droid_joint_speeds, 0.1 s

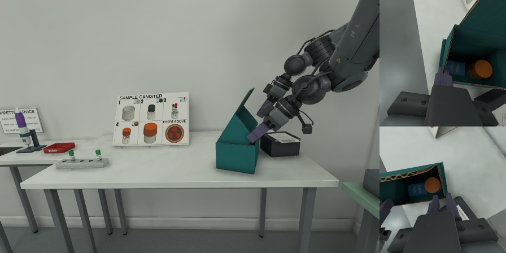R joints -40 4 -27 101 19 -29 -11, 222 -87 178, 51 13 -85, 28 -96 2, 20. L joints -25 6 -57 72 61 -15 29, 186 94 133, 67 18 -72, 24 -97 -1, 2. Torso joints 763. Base. Camera -29 652 330, 64 -73 -25, -76 -65 -6

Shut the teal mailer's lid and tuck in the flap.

[-0.22, -0.12, -0.29, 0.80, 0.76, -0.81, -0.73, 0.84, 0.00, 0.00, 0.00, 0.00, 0.00, 0.00, 0.00, 0.96, 0.000, 0.000, 0.000, 0.00]
